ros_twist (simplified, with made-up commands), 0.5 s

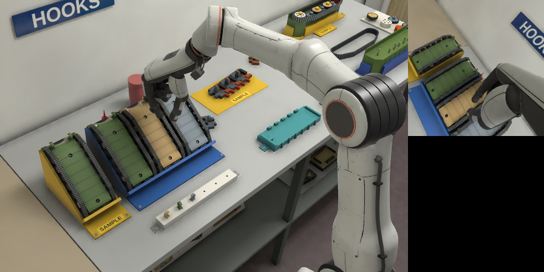R 639 -185 992, -6 -1 -100, 97 23 -6, 5, tips 21 48 177, 22 86 178, 9 62 105, -15 57 94, -31 55 84. Camera 83 585 1773, 37 -65 -67, -84 -54 6

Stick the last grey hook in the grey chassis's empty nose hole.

twist: {linear: {x: -0.159, y: 0.083, z: -0.088}, angular: {x: 0.03, y: -0.07, z: 1.26}}
gripper: {position: 0.005}
thumb: {thumb_x: 0.000, thumb_y: 0.000, thumb_z: 0.000}
index: {index_x: 0.000, index_y: 0.000, index_z: 0.000}
middle: {middle_x: 0.000, middle_y: 0.000, middle_z: 0.000}
ring: {ring_x: 0.000, ring_y: 0.000, ring_z: 0.000}
little: {little_x: 0.000, little_y: 0.000, little_z: 0.000}
